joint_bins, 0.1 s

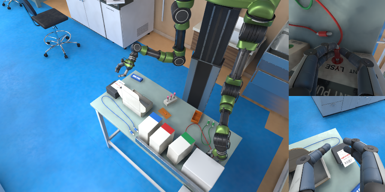R joints 59 -11 123 46 -86 53, 395 -538 1144, 53 -54 -65, -58 -80 18, 30, tips 0 -24 145, 12 23 146, -12 23 146. L joints 11 17 64 -21 -67 -113, 574 316 917, -1 -27 -96, 32 91 -26, 7, tips 0 14 144, 12 -9 146, -12 -11 147. Torso joints 841. Base. Camera 1250 205 2206, -55 -33 -77, -51 86 0

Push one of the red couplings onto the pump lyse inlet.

128 128 128 128 128 128 60 128 128 128 128 128 128 128 128 128 128 130 126 128 129 129 0 128 128 128 128 128 128 128 128 128 128 128 128 128
